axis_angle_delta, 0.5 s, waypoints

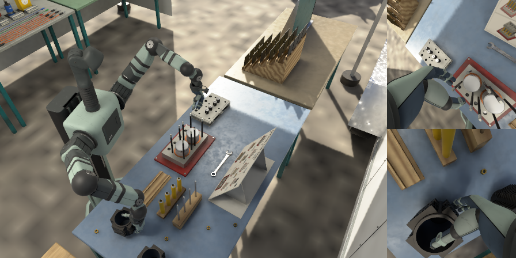R 341 -317 82, -79 5 -61, 61 -3 -79, 81, tips 12 -11 103, 17 89 104, 3 89 105, -10 90 102. L 457 311 281, -14 -56 -82, -21 -79 57, 40, tips 12 -13 104, 20 -65 105, 6 -66 106, -8 -34 55. Base. Camera 847 -834 1428, -23 64 -74, 95 32 -1

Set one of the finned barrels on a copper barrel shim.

right position: -0.7 0.0 -2.2; rotation: 0.03 -0.51 -0.86 0.6; thumb: 0.0 0.1 0.0; index: 0.0 -0.1 0.0; middle: 0.0 0.0 0.0; ring: 0.0 -0.1 0.0
left position: 0.0 0.0 0.0; rotation: -0.50 0.86 0.02 0.4; gripper: 4.0; thumb: 0.0 0.0 0.0; index: 0.0 0.0 0.0; middle: -0.1 -0.1 0.0; ring: 0.0 0.0 0.0
base: 0.0 0.0 -0.1
